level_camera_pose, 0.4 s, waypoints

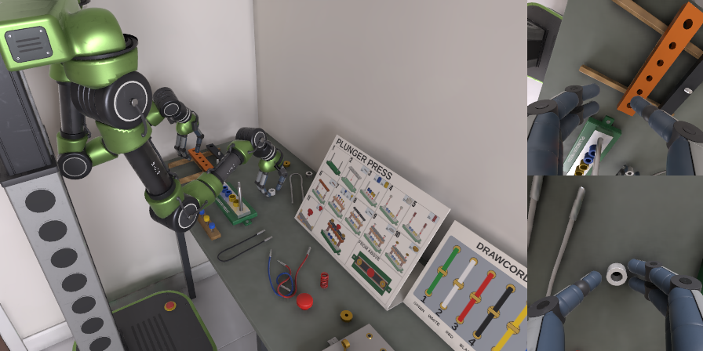R -1 880 1197, 0 100 0, -84 0 -54, 31, tips 0 -25 145, 12 23 147, -12 23 147. L -286 793 1314, 0 100 0, 60 0 80, 35, tips 0 27 145, 12 -26 147, -12 -26 147. Base. Camera 1679, -2 57 82, 100 4 0
R500720549500600500416500446031t500500500i500500500m500500500 L428698579500600500560500580035t500500500i500500500m500500500 B500500500

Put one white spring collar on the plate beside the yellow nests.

R500720549501600500416500446022t500504500i500495500m500495500 L428698579500600500560500580036
